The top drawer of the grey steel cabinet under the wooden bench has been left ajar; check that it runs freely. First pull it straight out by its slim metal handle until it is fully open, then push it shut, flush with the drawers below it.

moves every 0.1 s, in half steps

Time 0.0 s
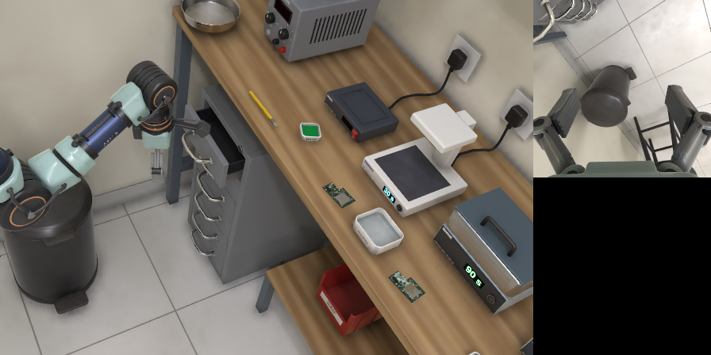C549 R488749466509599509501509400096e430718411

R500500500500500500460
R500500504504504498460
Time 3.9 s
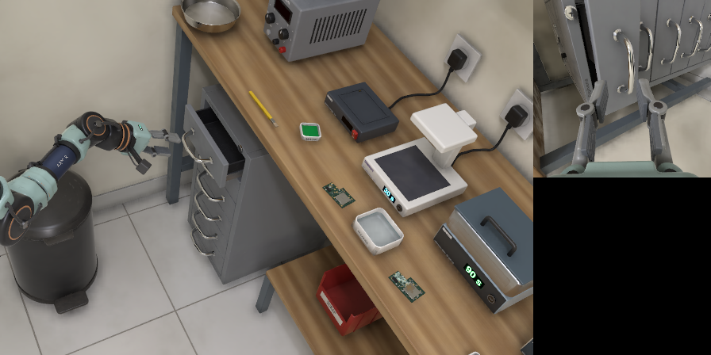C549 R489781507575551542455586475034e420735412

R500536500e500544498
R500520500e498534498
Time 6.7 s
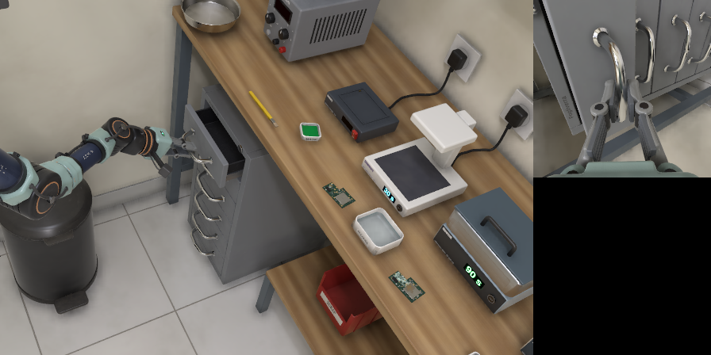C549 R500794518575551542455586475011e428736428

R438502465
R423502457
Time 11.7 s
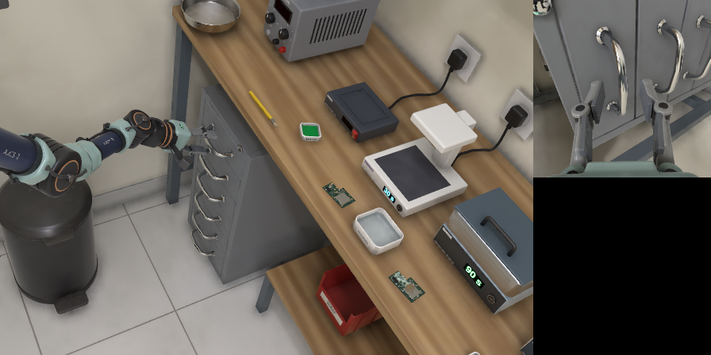C549 R510791523575552541455586475044e435730436

R436458464
R430452462
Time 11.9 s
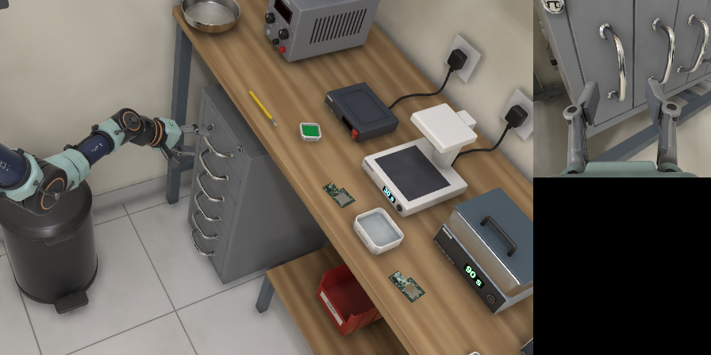C549 R506788520575552541455585475055e430735428

R436456464
R445462469
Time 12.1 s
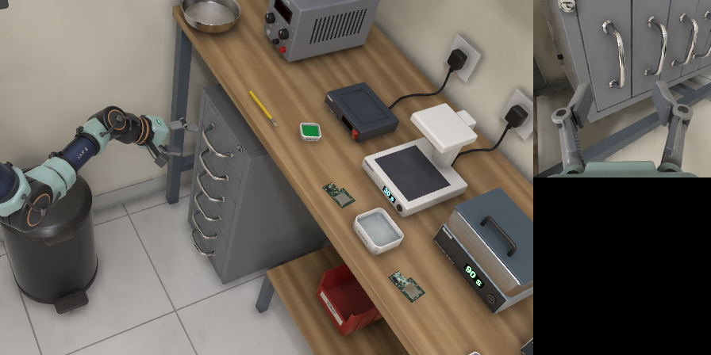C549 R496782515575552542455585475070e425738421

R462472479
R474480485
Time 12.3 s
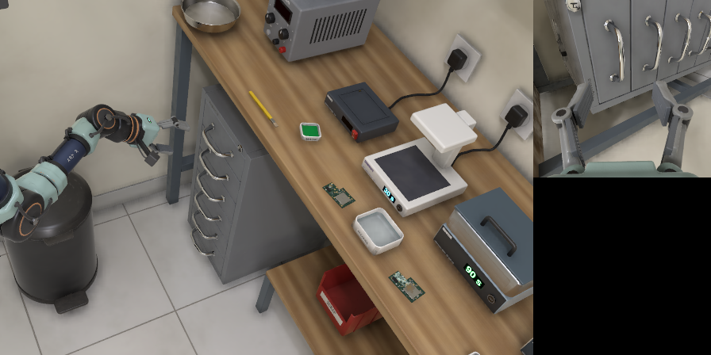C549 R492779513575552542455585475070e423740417

R487490492
hold
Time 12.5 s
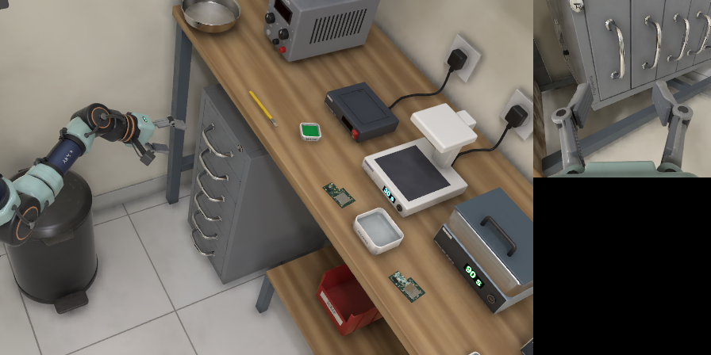C549 R490778512575552542455586475070e422740416

hold
hold
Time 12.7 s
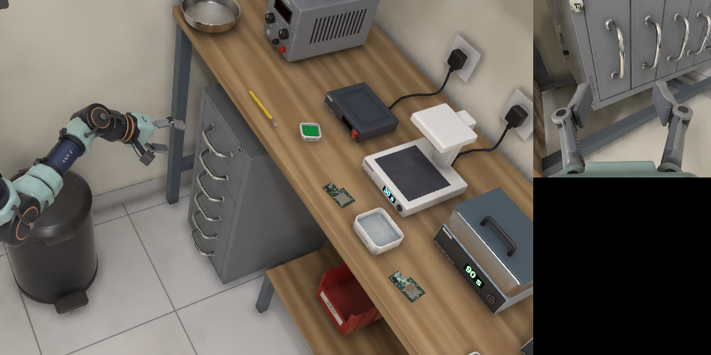C549 R490778512575552541455586475070e422740416

R500498500
hold
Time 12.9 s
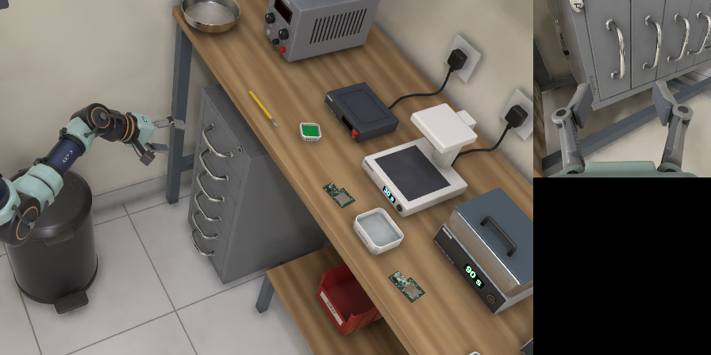C549 R490778512575552541455586475070e422740416

hold
hold
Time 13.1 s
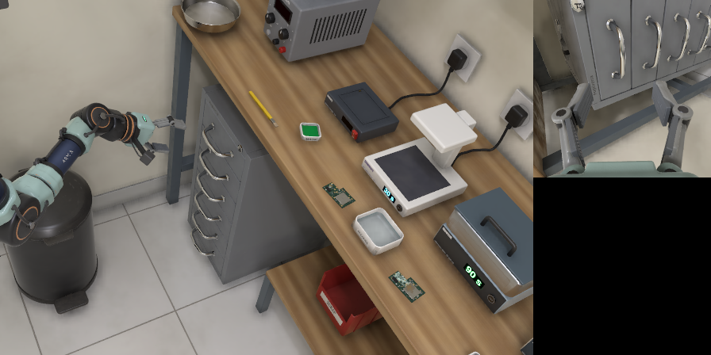C549 R490777512575552541455586475070e422740416

hold
hold
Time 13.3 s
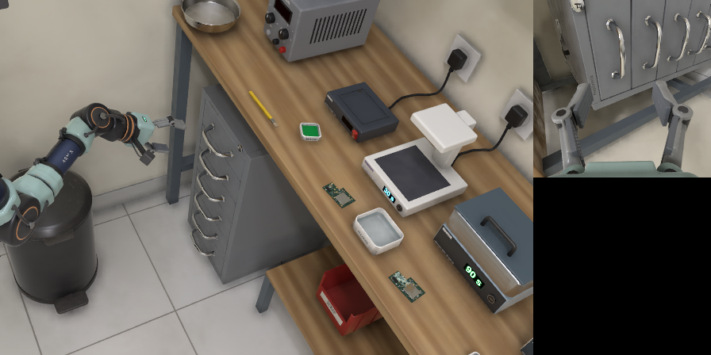C549 R490777512575552541455586475070e422740416

hold
hold
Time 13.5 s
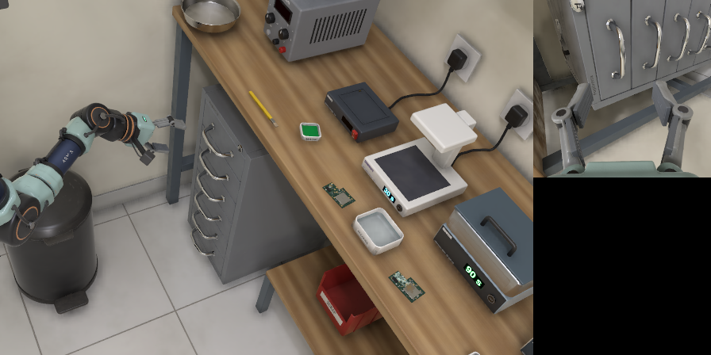C549 R490777512575552541455586475070e422740416

hold
hold
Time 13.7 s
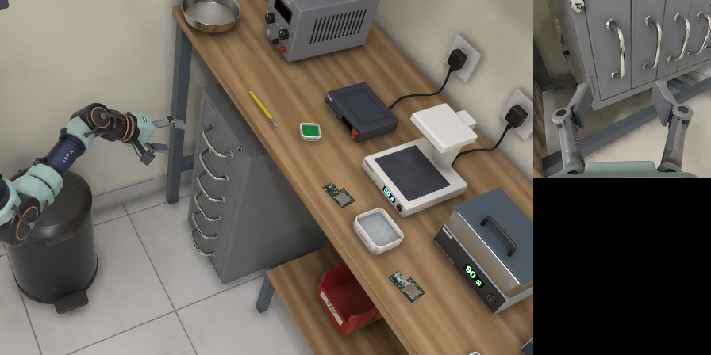C549 R490777512575552541455586475070e422740416

done
